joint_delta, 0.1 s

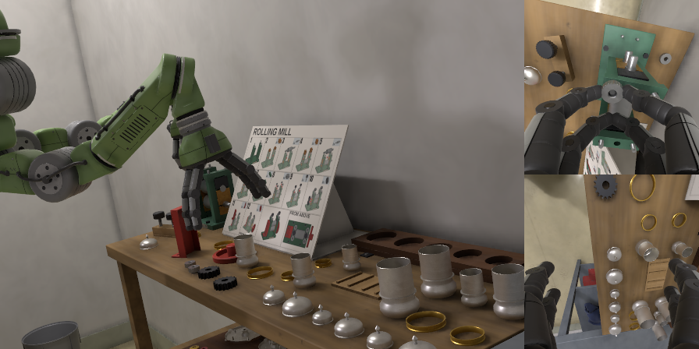R joints 45 -24 91 58 120 148 75, 381 -499 183, 14 -15 -98, 99 1 14, 126, tips 18 -74 147, 18 74 147, -18 74 147, -18 -74 147. L joints 1 27 48 42 75 -158 -100, 623 176 172, 1 -11 -99, 99 16 0, 18, tips 20 17 145, 18 -17 147, -18 -4 146, -18 7 146. Torso joints 708. Base. Camera -133 -1593 430, 47 87 -16, 85 -50 -17

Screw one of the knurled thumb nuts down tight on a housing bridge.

Ri500500500m500500500r500500500 L499502501497501496497501t500500500i500499500m500500500r500501500 B500500500
